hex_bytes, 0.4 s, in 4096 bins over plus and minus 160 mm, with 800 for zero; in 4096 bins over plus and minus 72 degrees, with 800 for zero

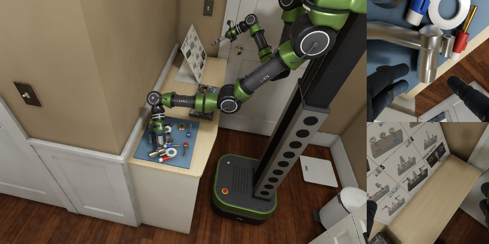R 300 701 1465, -34 77 55, 85 0 52, 126, tips 0 -75 146, 12 74 147, -12 74 147. L -101 905 716, -15 96 -24, 46 -14 -88, 48, tips 0 33 145, 12 -32 147, -12 -32 147. Base. Camera 988, 3 71 70, 100 -5 0

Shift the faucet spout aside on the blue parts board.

8008008008008008000008008008008008008008008008008067FF95C8018008109DE800800800800800800800800800800800800
